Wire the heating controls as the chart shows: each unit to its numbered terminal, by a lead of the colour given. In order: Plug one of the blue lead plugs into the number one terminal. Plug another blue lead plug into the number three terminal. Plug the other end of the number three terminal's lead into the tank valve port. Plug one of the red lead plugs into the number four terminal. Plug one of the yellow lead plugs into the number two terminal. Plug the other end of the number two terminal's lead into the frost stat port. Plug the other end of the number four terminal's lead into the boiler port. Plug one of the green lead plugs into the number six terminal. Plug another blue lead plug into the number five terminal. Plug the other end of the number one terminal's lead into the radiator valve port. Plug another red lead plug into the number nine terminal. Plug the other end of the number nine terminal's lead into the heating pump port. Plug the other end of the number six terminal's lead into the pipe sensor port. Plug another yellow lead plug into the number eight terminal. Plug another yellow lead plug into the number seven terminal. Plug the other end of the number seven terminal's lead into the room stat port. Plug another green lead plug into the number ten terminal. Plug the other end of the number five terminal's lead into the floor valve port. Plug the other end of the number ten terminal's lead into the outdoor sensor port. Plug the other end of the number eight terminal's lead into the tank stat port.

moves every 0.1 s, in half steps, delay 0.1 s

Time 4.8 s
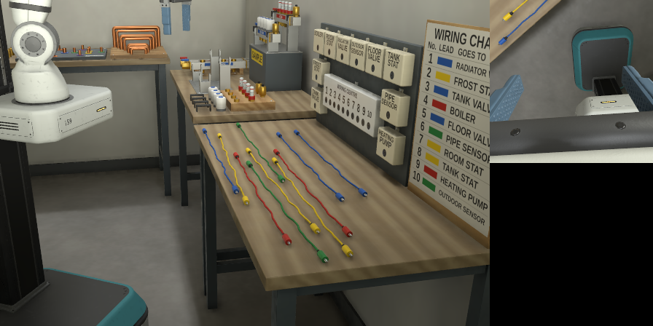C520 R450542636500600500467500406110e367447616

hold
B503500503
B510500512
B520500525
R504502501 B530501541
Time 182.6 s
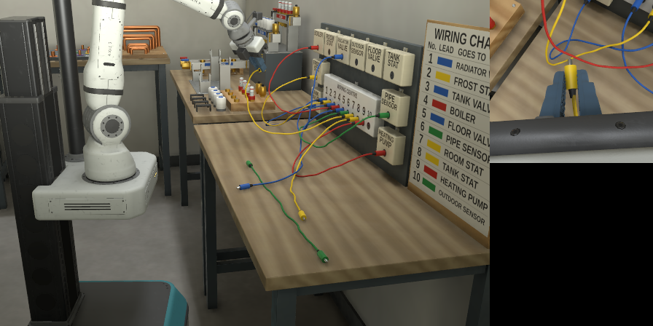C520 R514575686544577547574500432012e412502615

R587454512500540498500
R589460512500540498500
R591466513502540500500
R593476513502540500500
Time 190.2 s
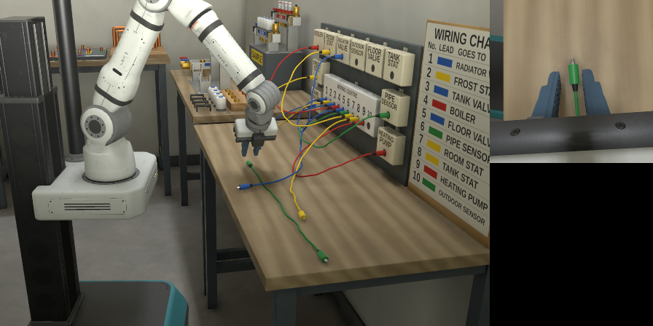C520 R503625607486582555597500525023e446514595

R497528504500500500500
R500526500
R500518500
hold
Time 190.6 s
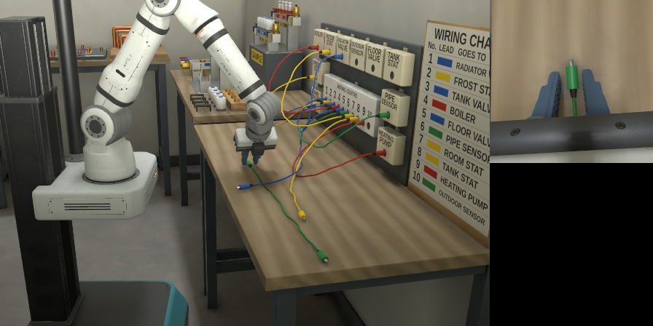C520 R503632608485582555597500525023e450516594

hold
R500498500500500500477
hold
hold
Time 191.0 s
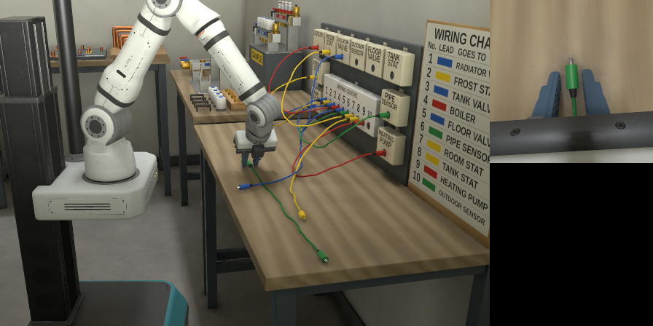C520 R503633608486582555597500525023e451516594

hold
hold
hold
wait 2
R502470500
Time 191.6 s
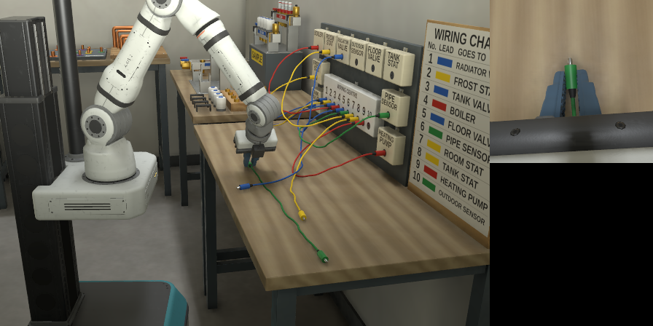C520 R503632608486582555597500525012e451516594

R504440501500504500500
R512420502500518500500
R524420502500530500500
R534426503500536500500
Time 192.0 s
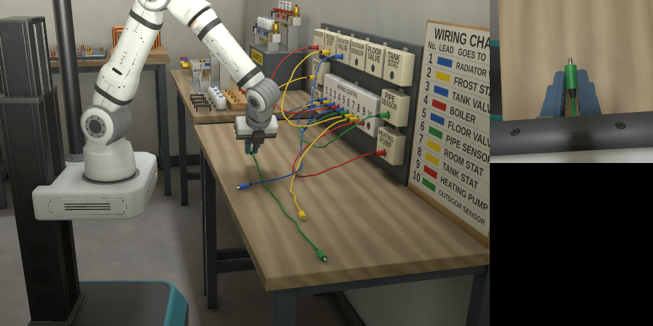C520 R504621608490582556598500517012e444513596

R541434507500538500500
R547442508500540500500
R551446508500540500500
R555450509500538500500
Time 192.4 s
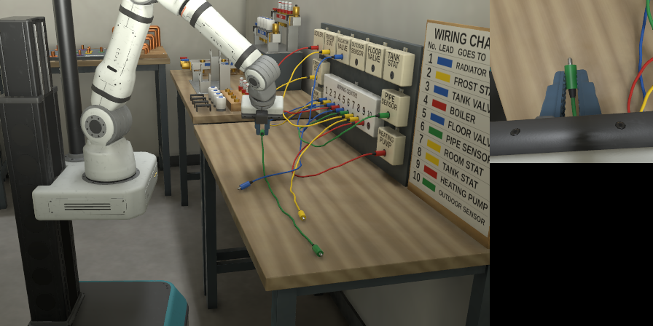C520 R513607609505582557600500490012e436509598

R557454509500538498500
R562458508500540498500
R564460508500540498500
R567464509500538500500
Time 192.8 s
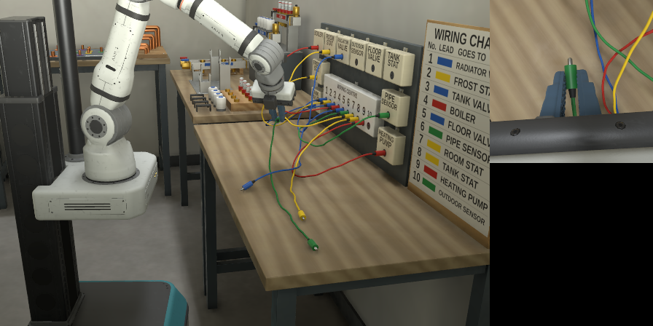C520 R525598611521582553593500464012e433507600

R569468509500538500500
R570472507500540500500
R570476505500540498500
R572484503500538498500
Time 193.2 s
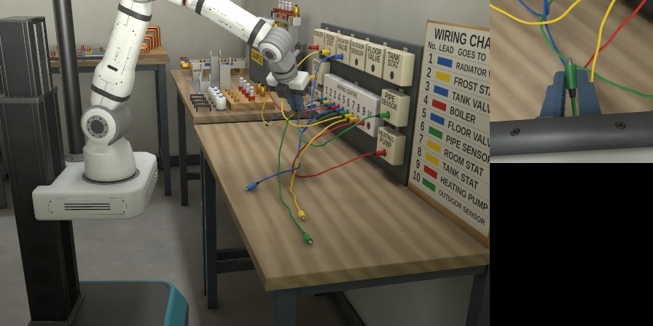C520 R539592613534582546580500440012e434508602

R575492502500538500500
R575500500500540500500
R573506498498540498500
R570518495498538498500
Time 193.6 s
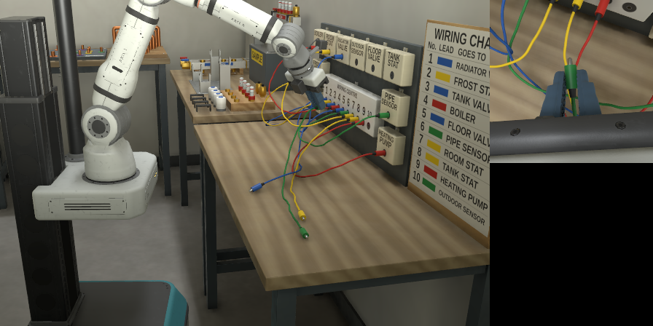C520 R554591613545582535560501420012e440510603

R566528490500538500500
R561538487500540500500
R555544486500538498500
R551546488500534498500
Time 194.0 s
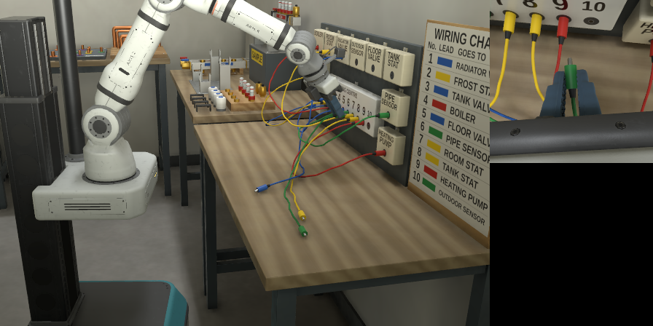C520 R567597611553582521537500407012e449514605

R546544489500526500500
R529528495500516500500
hold
R500498500
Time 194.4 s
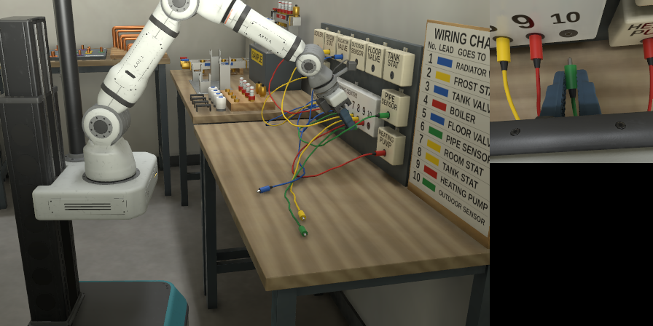C520 R575605609556582513521500402012e457519606

hold
hold
hold
hold
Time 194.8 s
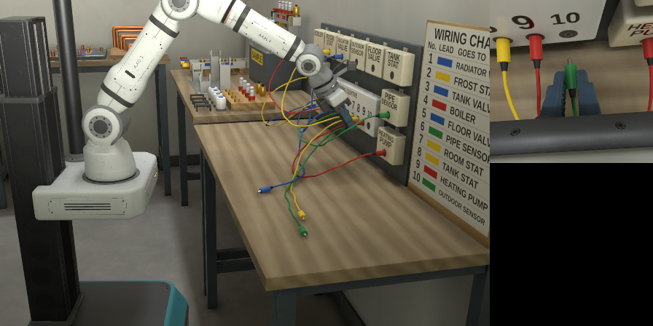C520 R575604609556582513521500402012e457519606

R512496502
R526494504500502498500
R531496507
R527500506
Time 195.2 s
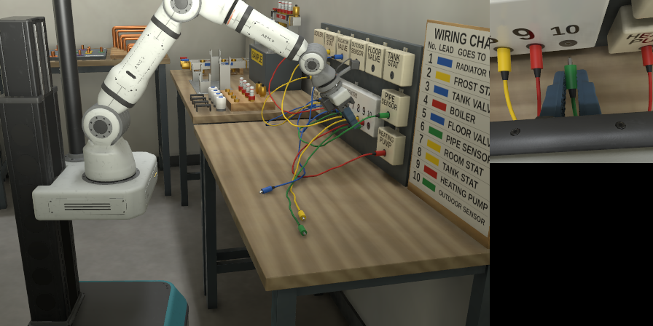C520 R578604610557581512521500402012e459520606

R523500506500500498500
R521502505501500496500
R519500505
R519500505
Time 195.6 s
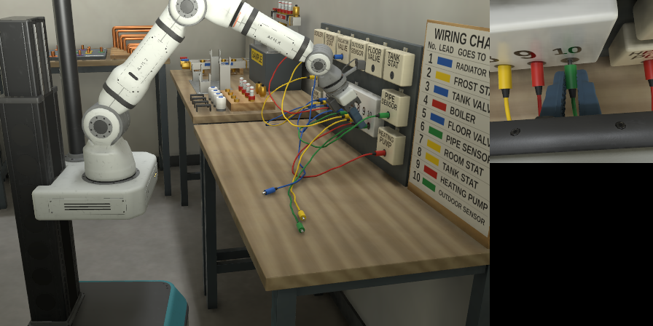C520 R582604611558581512521500402012e462523607

R523502506501500496500
R523504506
R519504505501500494500
hold
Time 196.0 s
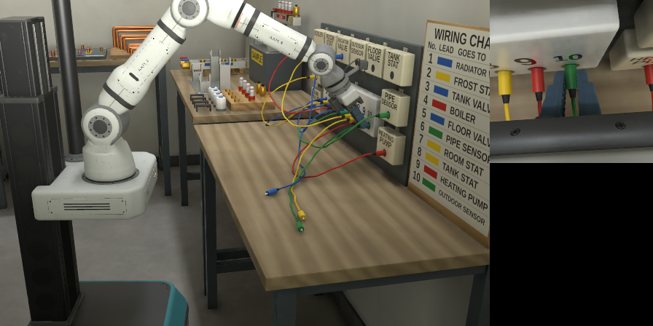C520 R584604611557581512521500402012e464524607

hold
hold
hold
R506500501500500498500
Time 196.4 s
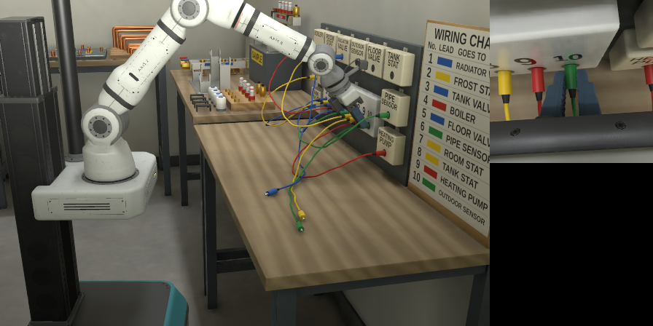C520 R584604611557581512521500402012e464524607

R496498497500500502500
R494498497
hold
hold
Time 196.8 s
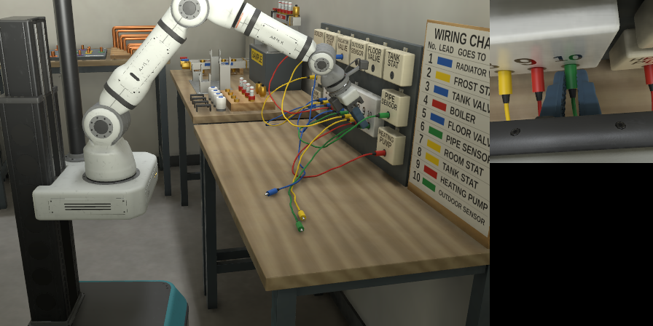C520 R584604611557581513521500402012e463523607

R494498497498502502511
hold
R494498499500500500500
R498500500
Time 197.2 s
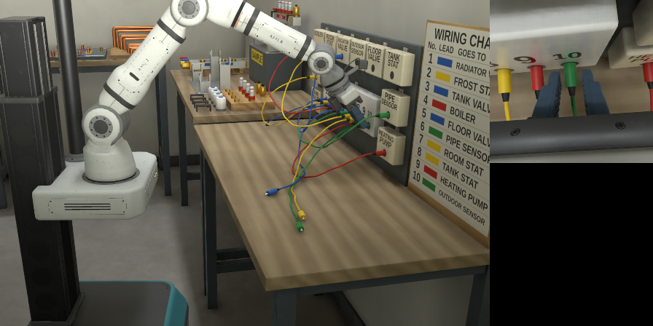C520 R583603611557582511520500402023e463523607

R490486496500502500500
R473462494500504500500
R455444489500512500500
R450446484500526500500
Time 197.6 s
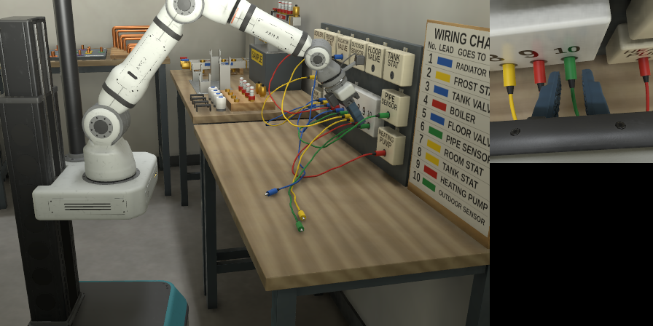C520 R580599610557581511519500402023e460521607

R452458482500536500500
R454466481500540498500
R455472477500542498500
R455474477500542498500
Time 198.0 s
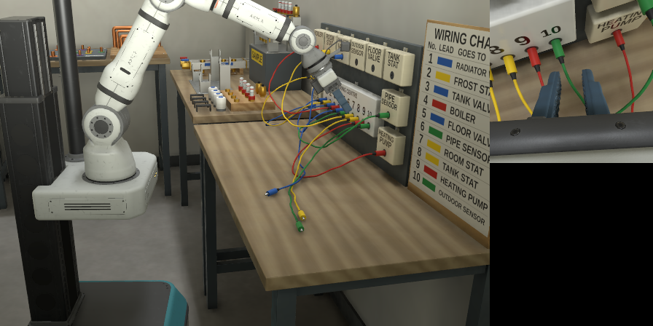C520 R570590606559581497494500400023e449514608

R453478474500542500500
R452480470500542500500
R452484470498542500500
R452486470498542500500
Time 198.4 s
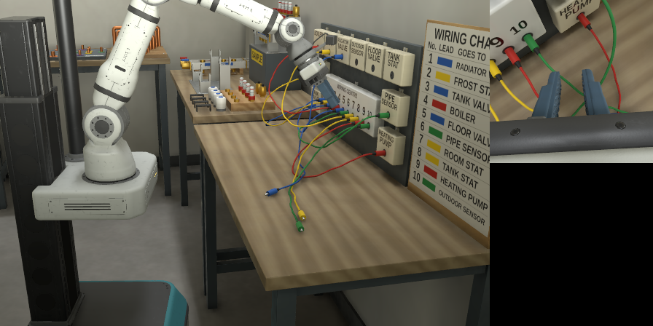C520 R560586600556581480465500406023e440510610

R452486468500542500500
R453486464500540498500
R451490464498540500500
R451494466498542500500
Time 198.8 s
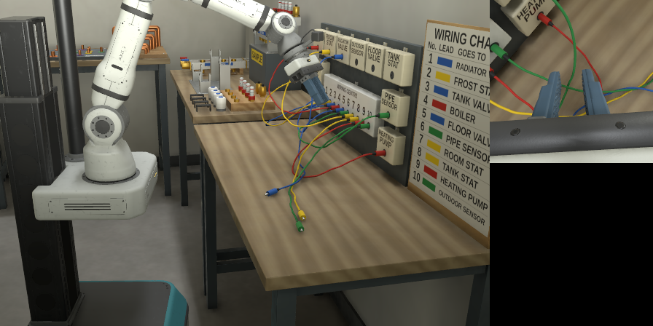C520 R550584594548580464440500420023e435508611

R451496466500542500500
R451498464500542500500
R451496462498540500500
R453498462498540500500
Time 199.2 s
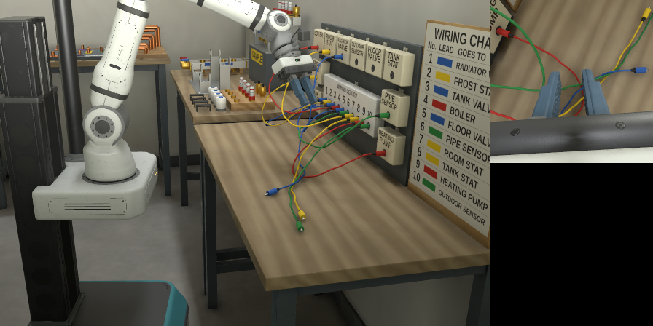C520 R540583587536580451419500441023e432506611

R454502460498540500500
R454506460498542500500
R454510460498542500500
R456512461500542500500
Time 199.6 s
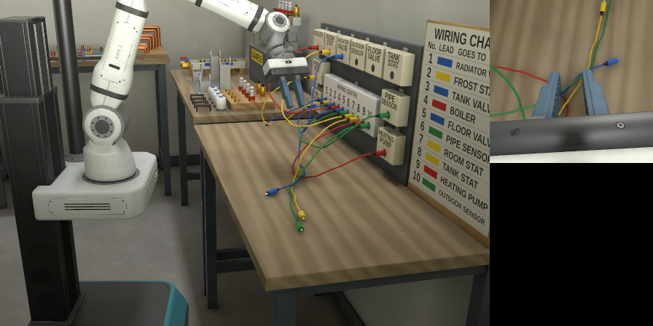C520 R531583579521579442406500466023e431506610

R458514461500540500500
R462518461498540500500
R464524462498540502500
R468528462498542502500
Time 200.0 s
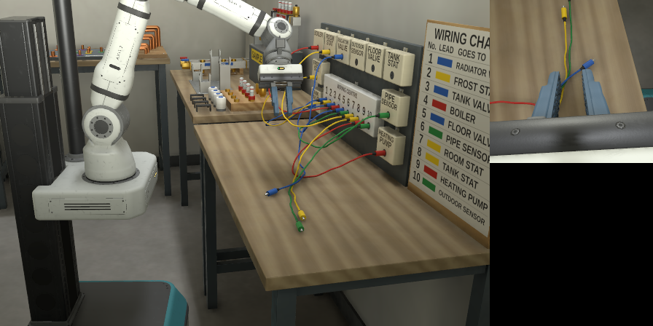C520 R522587571504578438400501494023e433507609

R471532465498542500500
R475536468498540500500
R480542471500540502500
R486546473500540502500
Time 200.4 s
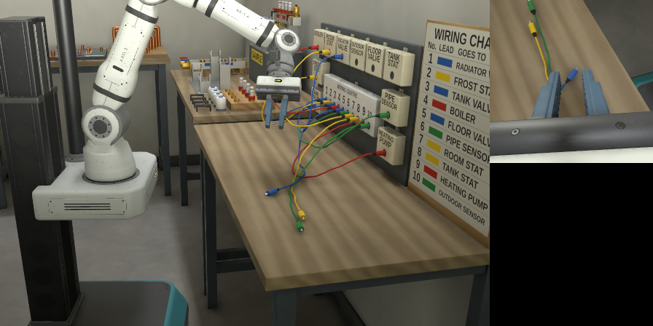C520 R517594564486578439403500523023e439509606

R494548477498540500500
R497548481498542500500
R504548486498542500500
R508550489500540502500
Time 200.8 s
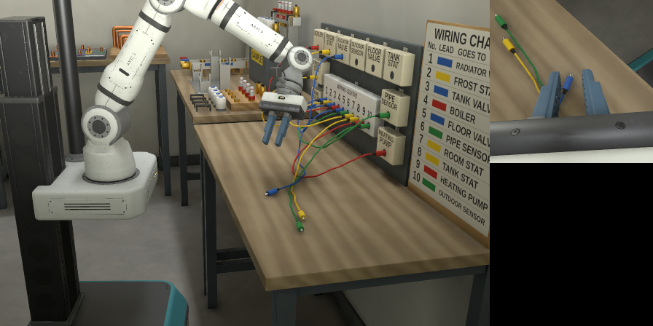C520 R515603560468577445413500550023e450515603

R509552493500540502500
R511550496498540500500
R513552496498538500500
R511554496500532500500
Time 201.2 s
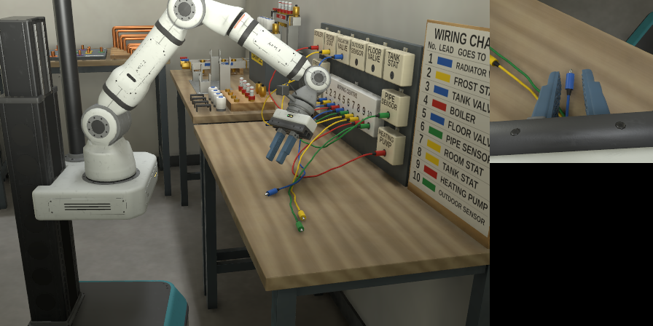C520 R518614558454577456431500573023e463524599

R509546495500524500500
R503524496
hold
hold
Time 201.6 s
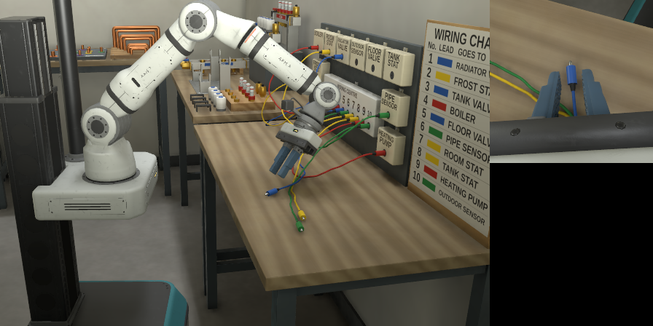C520 R519621557448577463442500581023e470531595

hold
R495516495505498493500
R487534490510496487500
R486540488510496487500
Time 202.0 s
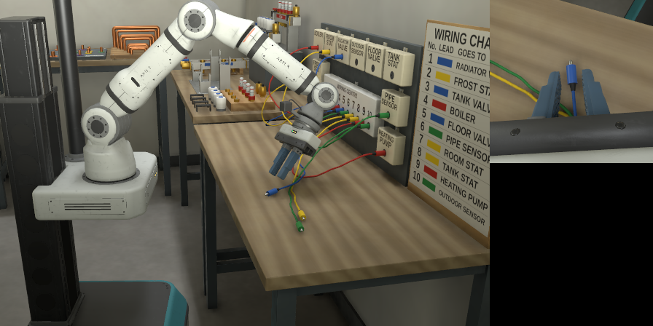C520 R518623557451579464441500581023e470530595

R491536492508498491500
R496532497505498495500
R498528500
R500518500
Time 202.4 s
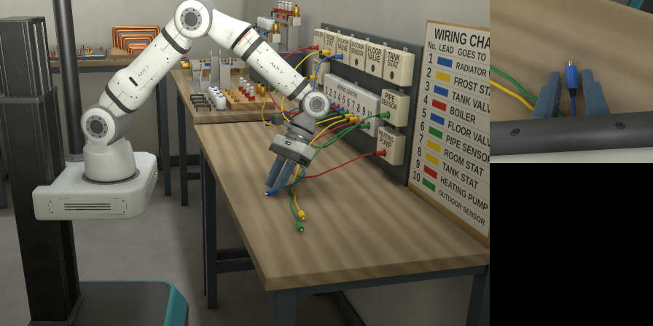C520 R517631555456583467440500580023e468529593

hold
hold
R500498500500500500477
hold
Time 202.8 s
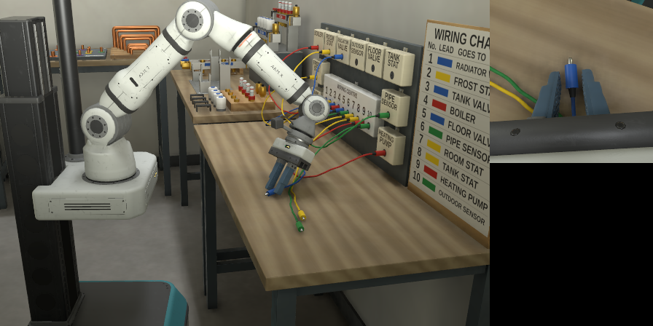C520 R517632555456583467440500580023e469530593

hold
hold
hold
hold
R496468499500498500500
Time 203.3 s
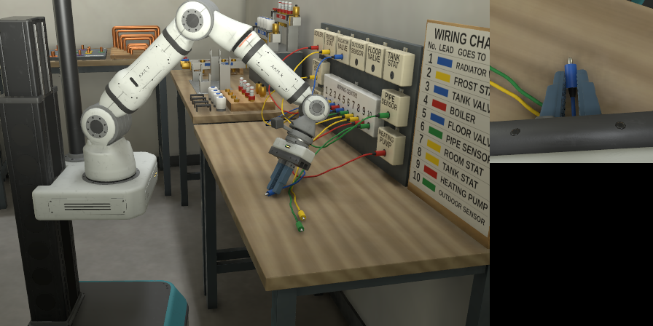C520 R517632555456583467440500580012e469530593

R492438497500494500500
R487424494500482500500
R483432491500468502500
R485438494498460502500
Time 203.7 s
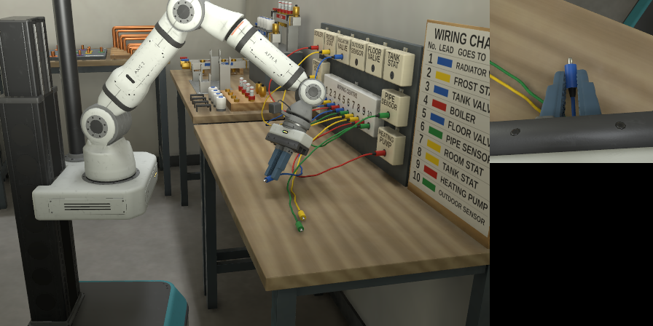C520 R515621554459583463433500574012e463525594

R488440498498460500500
R496444501498460502500
R501444506500460502500
R506446511500460502500
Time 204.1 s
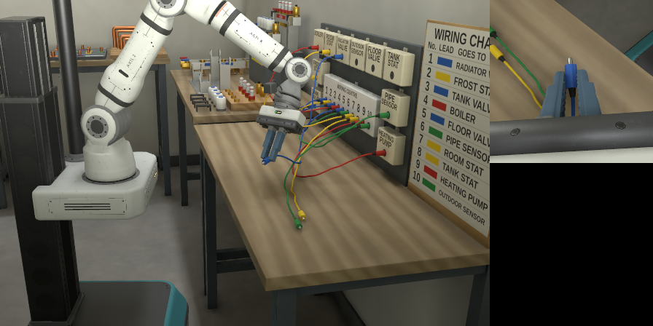C520 R513609554470582452415500552012e452517598

R510444516498460500500
R515448519498460500500
R519450521498460500500
R522454526500460500500
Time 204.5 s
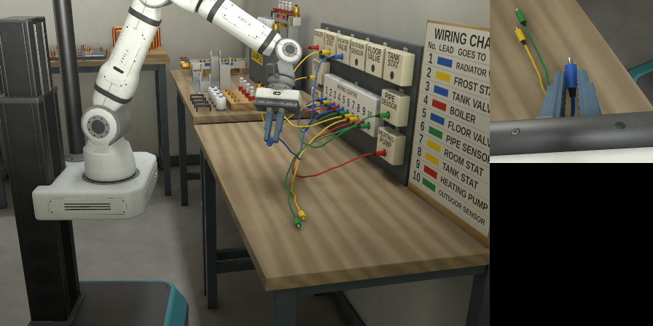C520 R516598557485582444403500526012e442511602

R526454526498460500500
R530456529498460500500
R529458531498460500500
R531460533500458500500
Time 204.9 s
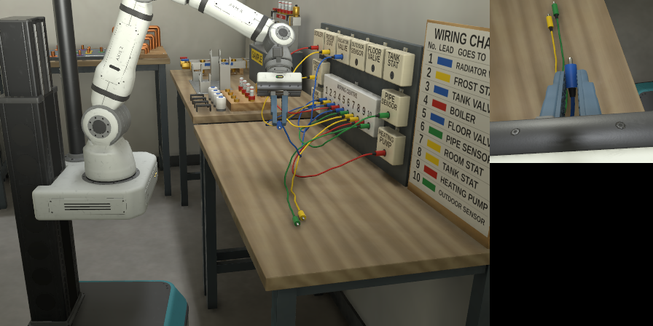C520 R521589563501581441400500498012e435508605

R533462534500458500500
R535464534498460500500
R535464536498460500500
R535466536498460500500
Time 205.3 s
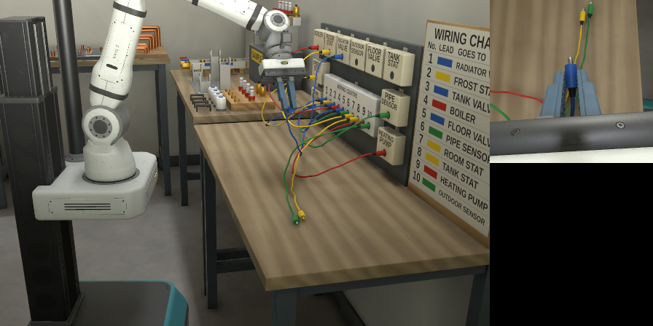C520 R528581570518580443405500469012e429506607

R537466536500460498500
R538470539500460498500
R536470538500460498500
R538470539498458500500
